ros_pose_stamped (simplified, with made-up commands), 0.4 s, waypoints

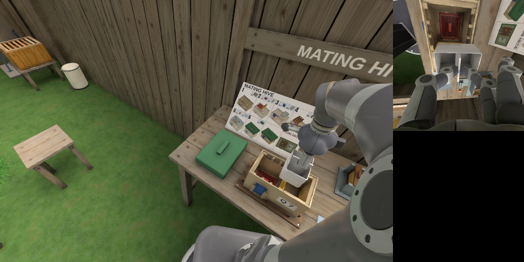R 407 -167 1058, 5 -17 -98, 88 -46 12, 0, tips 0 -12 175, 30 101 174, 0 10 177, -30 97 176. Base. Head 9 47. Camera 19 169 1566, 67 11 -73, 16 -99 0
pose: {position: {x: 0.4070, y: -0.1673, z: 1.0579}, orientation: {x: 0.853, y: 0.514, z: -0.024, w: 0.086}}
gripper: {position: 0.0000}
thumb: {thumb_x: 0.0000, thumb_y: -0.0116, thumb_z: 0.1754}
index: {index_x: 0.0303, index_y: 0.1011, index_z: 0.1745}
middle: {middle_x: 0.0000, middle_y: 0.0103, middle_z: 0.1774}
ring: {ring_x: -0.0303, ring_y: 0.0973, ring_z: 0.1757}
base: {forward: 0.0000, left: 0.0000, turn_left: 0.000}
head: {pan: 0.157, tilt: 0.819}

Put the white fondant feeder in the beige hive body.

pose: {position: {x: 0.3741, y: -0.1987, z: 1.0496}, orientation: {x: 0.854, y: 0.513, z: -0.027, w: 0.086}}
thumb: {thumb_x: 0.0000, thumb_y: -0.0015, thumb_z: 0.1711}
index: {index_x: 0.0303, index_y: 0.1075, index_z: 0.1699}
middle: {middle_x: 0.0000, middle_y: -0.0054, middle_z: 0.1704}
ring: {ring_x: -0.0303, ring_y: 0.0969, ring_z: 0.1759}
head: {pan: 0.156, tilt: 0.817}
